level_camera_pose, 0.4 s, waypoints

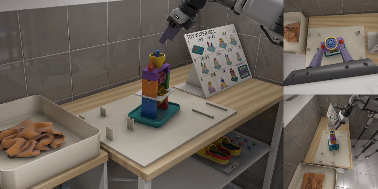R 97 270 1172, -46 84 29, 53 0 85, 54. Base. Camera 590, 1 38 92, 100 -2 0
R524568543454584529553500585054 B500500500

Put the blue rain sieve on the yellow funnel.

R541561533454584529553500585070
